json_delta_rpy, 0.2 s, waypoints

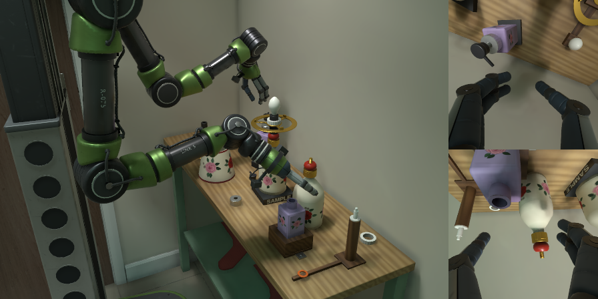R 522 -168 185, 68 18 -71, -26 97 -1, 108, tips 0 -63 146, 12 62 147, -12 62 147. L 577 349 242, 28 -2 -96, -40 91 -13, 38, tips 0 28 146, 12 -27 147, -12 -27 147. Base. Camera 90 -1108 792, 21 87 -44, 97 -25 -3

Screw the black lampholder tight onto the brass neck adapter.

{"right": {"position": {"x": -4.0, "y": 12.9, "z": -5.6}, "rotation": {"roll": 0.0, "pitch": 0.6, "yaw": 0.0}, "grip": 0.86, "thumb": {"thumb_x": 0.0, "thumb_y": 0.1, "thumb_z": 0.1}, "index": {"index_x": 0.0, "index_y": -0.1, "index_z": -0.1}, "middle": {"middle_x": 0.0, "middle_y": 0.2, "middle_z": -0.1}}, "left": {"position": {"x": -27.4, "y": 62.5, "z": -32.9}, "rotation": {"roll": -1.8, "pitch": 1.4, "yaw": 10.5}, "thumb": {"thumb_x": 0.0, "thumb_y": -0.1, "thumb_z": 0.0}, "index": {"index_x": 0.0, "index_y": 0.2, "index_z": -0.1}, "middle": {"middle_x": 0.0, "middle_y": -0.1, "middle_z": -0.1}}}
